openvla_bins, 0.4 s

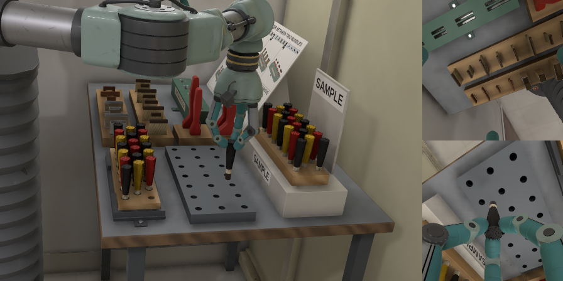R 42 1 1036, -9 91 40, -69 -35 64, 14, tips 0 -14 145, 14 8 145, -12 7 145. L -113 -296 1418, -10 91 40, 32 41 -85, 142, tips 0 82 147, 71 -41 147, -71 -41 147. Base. Camera 557, 10 -91 -40

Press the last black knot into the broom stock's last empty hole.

60 134 106 128 128 128 29 128 128 128 128 128 128 128 128 128 128 128 128 128 128 128 255 128 128 128 128 128 128 128 128 128 128 128 128
